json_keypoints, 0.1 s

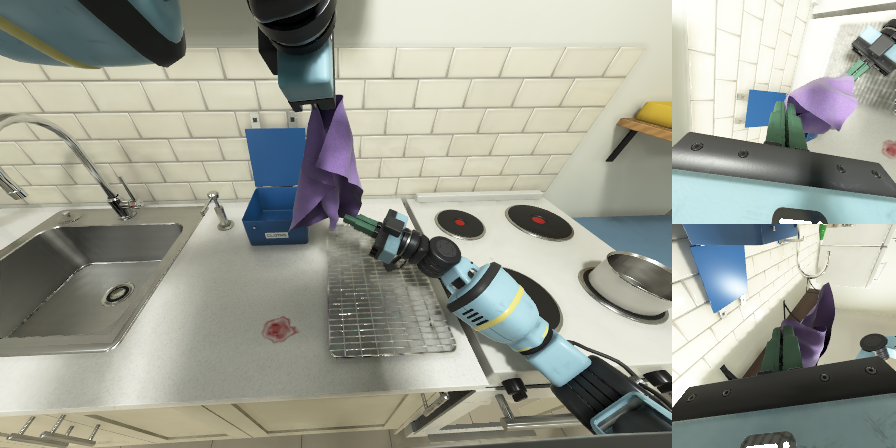R 552 -55 1084, 42 88 22, -87 46 -18, 2. L 509 -7 1337, 75 -17 -64, -65 0 -76, 2. Base. Head -3 40. Camera 152 -4 1404, 76 -4 -64, -5 -100 0
{"right": {"points": [501.0, -160.6, 1057.1, 561.0, -60.1, 1085.7, 542.1, -50.1, 1081.8]}, "left": {"points": [419.2, 13.8, 1413.3, 502.1, -6.9, 1328.3, 516.2, -7.0, 1344.9]}, "base": [0.0, 0.0, 0.000], "head": [-0.048, 0.700]}

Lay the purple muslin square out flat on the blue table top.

{"right": {"points": [501.3, -161.0, 1057.7, 559.8, -59.7, 1086.2, 542.4, -50.5, 1082.4]}, "left": {"points": [419.2, 15.3, 1412.7, 502.8, -5.4, 1328.5, 515.7, -5.5, 1343.8]}}
